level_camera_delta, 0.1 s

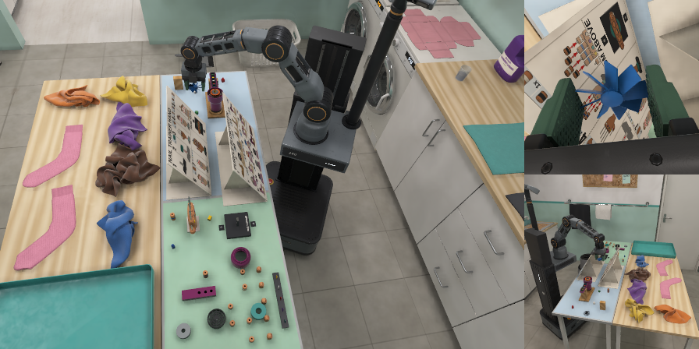R -209 1063 1168, -1 100 0, 100 1 -2, 57. Base. Camera 1347, 6 83 56, 100 -7 0

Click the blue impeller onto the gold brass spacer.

R502503505500500500491
